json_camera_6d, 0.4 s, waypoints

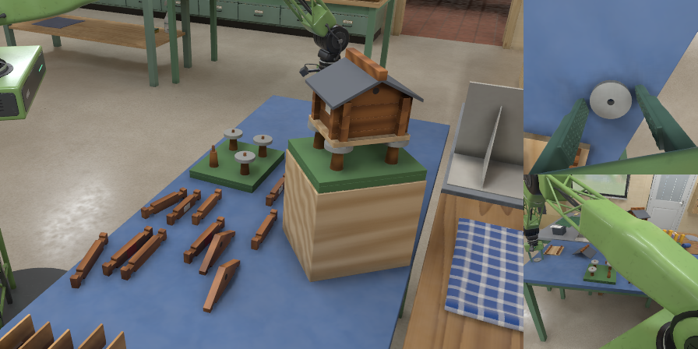R 216 -225 1775, -2 87 49, -21 -48 85, 64. Base. Camera 676, 2 -87 -49
{"arm": {"position": [0.216, -0.225, 1.775], "rotation": [-0.978, 0.085, -0.190, -0.208, -0.480, 0.852], "gripper": 0.064}, "base": [0.000, 0.000, 0.000]}

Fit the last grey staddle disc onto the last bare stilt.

{"arm": {"position": [0.216, -0.224, 1.776], "rotation": [-0.978, 0.086, -0.190, -0.208, -0.480, 0.852], "gripper": 0.042}, "base": [0.000, 0.000, 0.000]}
